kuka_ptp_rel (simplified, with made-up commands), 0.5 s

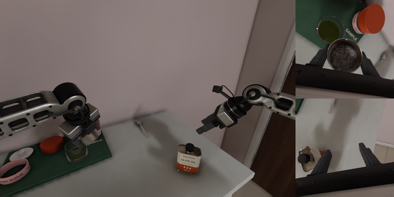R joints 76 79 -73 96 -74 58 -28, 509 -363 117, 49 42 -77, 64 -77 0, 68. L joints 90 22 -85 83 -113 81 106, 583 72 109, 44 -1 -90, 62 -71 32, 71. Torso joints 316. Base. Camera 129 -26 426, 89 -26 -38, -28 -96 0

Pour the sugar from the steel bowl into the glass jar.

R: PTP_REL {A1 -0.03, A2 0.03, A3 0.00, A4 -0.05, A5 0.08, A6 -0.02, A7 -0.10}
L: PTP_REL {A1 -8.09, A2 8.50, A3 11.47, A4 -3.38, A5 16.22, A6 -10.46, A7 -9.03}
L: GRIP(60.9)
